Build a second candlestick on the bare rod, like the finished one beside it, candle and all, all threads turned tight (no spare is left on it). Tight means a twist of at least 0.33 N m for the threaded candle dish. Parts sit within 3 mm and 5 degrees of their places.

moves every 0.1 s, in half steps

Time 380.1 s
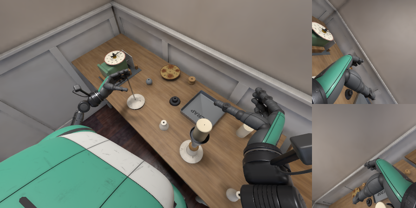C558 R548575300469524592595510530096t515488623i521606624m504606625r487607622l472604602e581622207 L454622364599493508508499400096t515512623i521394624m504394625r487393622l472396602e380659263

hold
R499494498 L500494500
R498480497e491500517 L499480498e513496499
R498460497502500499500e482492526 L499462498502500499500e521484500
R496446497e478480526 L499446498e517472502
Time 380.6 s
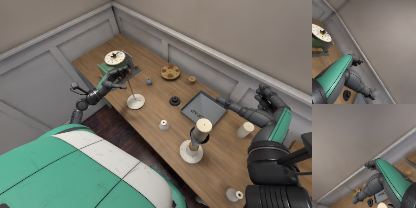C558 R548569299469523592595510530096t515488623i521606624m504606625r487607622l472604602e579621210 L454616364599493508508500400096t515512623i521394624m504394625r487393622l472396602e382658263

R497444499e480472525 L499444498e510468506
R500450500e480472522 L499448498e508466507
R501454502e481472515 L500456500e506466503
R501460502e482474512 L501460502e506466503
R501462502e483476510 L501462502e507466501
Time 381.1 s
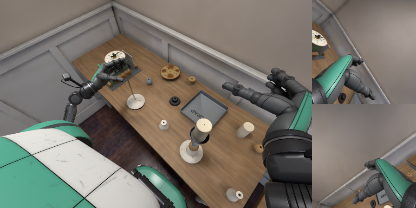C558 R547556299469524592595510530096t515488623i521606624m504606625r487607622l472604602e574614215 L454603363599493508508500400096t515512623i521394624m504394625r487393622l472396602e384649264

R501464502e480480513 L500462500e507466501
R501468502e476486514 L500468500498500501500e510466497
R502482503498500501500e473498513 L501482502e512472493
Re481506511 Le509486495
R503504501
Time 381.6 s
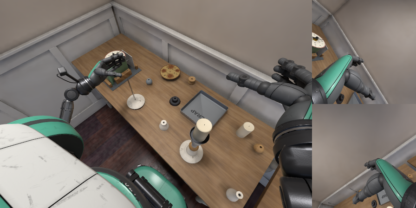C558 R548552300468524592595511530096t515488623i521606624m504606625r487607622l472604602e568612218 L454599364599493508508499400096t515512623i521394624m504394625r487393622l472396602e387642263

R502502499
hold
hold
Lm500502500
Li498500500m500519499r500511501l500502501
Li496500500m500544485r500542494l502524507
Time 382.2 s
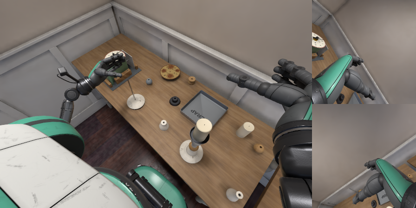C558 R548552300469524592595511530096t515488623i521606624m504606625r487607622l472604602e568612218 L454599364599493508508499400096t515512623i521394624m504400625r487396622l472396603e386642264

Li495500500m502554462r502563467l506554496
Lm502539457r503549448l507560468
Li498500500m502516470l504537455
Ll501510466
Lm500501494l500500487
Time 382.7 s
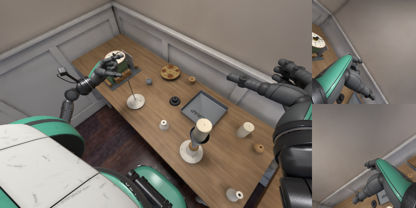C558 R548552300469524592595511530096t515488623i521606624m504606625r487607622l472604602e568612218 L454599364599493508508499400072t515512623i515395624m506456579r490460571l478462566e386642264

L500500500i500501500m500500496r500499495l501499494
L503518501501502506500t500494501i500506501
L508546502503506517500t500489501i500511501
L516576500505512529500t500488501i500514501r500500499
L524596494508518539500t500487500i500514500
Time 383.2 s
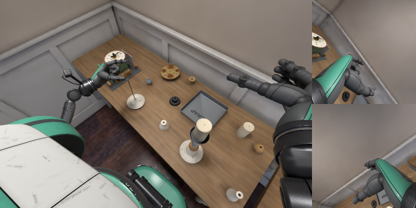C558 R548552299469524592595511530096t515488623i521606624m504606625r487607622l472604602e568612218 L456607364600504504504501400056t515502624i515407625m506456575r490459566l479461560e385641264

L531602483510520547500t500489500i500506500
L538598470510522551500t500494500i500504500
L544590460509522554500t500497500i500504500
L549584452509522554500t500494500i500509500m500500498r500500498l500499498
L553582448510522551500t500499500i499500500m500500499r499500500l500499500
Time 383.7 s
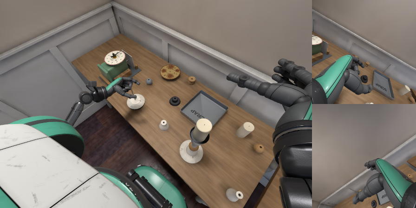C558 R548552300469524592595511530096t515488623i521606624m504606625r487607622l472604602e568612218 L466634355588547488483507402039t515491624i515418625m506456574r490460566l479461559e377637267

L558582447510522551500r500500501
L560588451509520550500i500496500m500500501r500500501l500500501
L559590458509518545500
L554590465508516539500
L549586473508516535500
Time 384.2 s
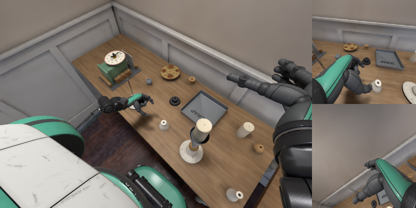C558 R548552300469524592595511530096t515488623i521606624m504606625r487607622l472604602e568612218 L480658343559578480464503407040t515491624i515416625m506456574r490460566l479461560e378638276

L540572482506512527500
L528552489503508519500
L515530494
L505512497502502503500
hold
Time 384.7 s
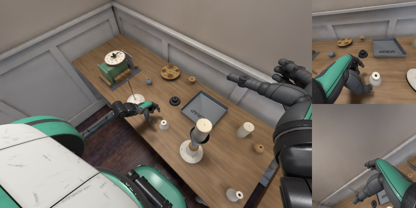C558 R548552300469524592595511530096t515488623i521606624m504606625r487607622l472604602e568612218 L486670340545587479457500410040t515491624i515416625m506456574r490460566l479461560e384641281

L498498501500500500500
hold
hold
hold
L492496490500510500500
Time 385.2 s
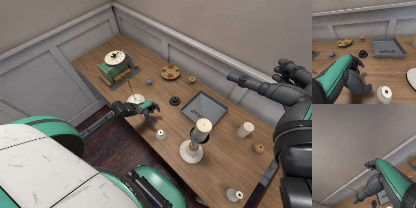C558 R548552300469524592595511530096t515488623i521606624m504606625r487607622l472604602e568612218 L486670341545587479457500410040t515491624i515416625m506456574r490460566l479461560e384640281

L484494479500520500500
L479494470500528500500
L482496464499530498500
L489500467499526498500
L495506475500518500500
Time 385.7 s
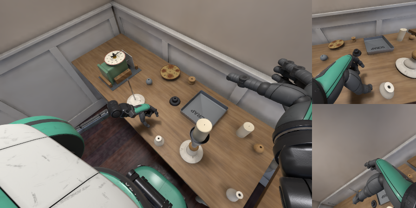C558 R548551300469524592595511530096t515488623i521606624m504606625r487607622l472604602e568612218 L482669333540586470439500421040t515491624i515416625m506456574r490460566l479461560e375634284

L499506487
hold
hold
hold
L490502478495502496500
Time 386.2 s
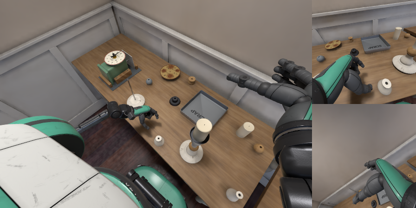C558 R548552300469524592595511530096t515488623i521606624m504606625r487607622l472604602e568612218 L482670331539586468436500423040t515491624i515416625m506456574r490460566l479461560e374633285

L481504458492502493500
L479504454491502491500
L483500466492500490500
L489500481
hold
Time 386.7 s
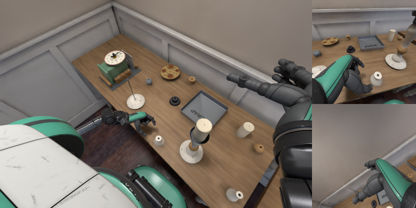C558 R548551299469524592595510530096t515488623i521606624m504606625r487607622l472604602e568612218 L478671323544582463436500423040t515491624i515416625m506456574r490460566l479461560e368629277

hold
hold
L517520486t500497500i500503500
L536538473t500495500i500505500
L547550465t500495500i500505500
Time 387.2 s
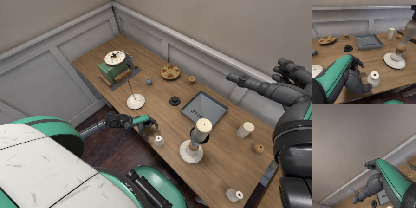C558 R548551300469524592595511530096t515488623i521606624m504606625r487607622l472604602e568612218 L482676319544582463435500424035t515488624i515419625m506456574r490460566l479461560e371631276

L547548465t500496500i500504500
L536542471499500498500t500498500i500503500
L523532480t501490499i501511499m500500498r500500498l500500498
L510518492t500499500i500501500m500501500r500501500l500501500
L503506496r500500501
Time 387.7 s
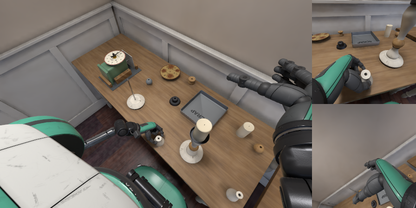C558 R548551300469524592595511530096t515488623i521606624m504606625r487607622l472604602e568612218 L489684314544581462435500424025t516481624i516426625m506457574r490460566l478461559e378637273

L500500500m500500501r500500501
hold
R500500500 Lt500497500i500503500
L497496499501500502500t500494500i500505500
L496494500
L496496500t500495500i500505500
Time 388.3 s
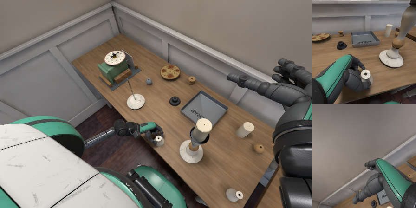C558 R548552300469524592595511530096t515488623i521606624m504606625r487607622l472604602e568612218 L489684314544582463435500424022t515479624i515427625m506457574r490460566l478462560e377637273

L496498500t500496500i500504500
Lt500496500i500505500
Lt500496500i500505500
Lt500496500i500505500
Lt500496500i500505500
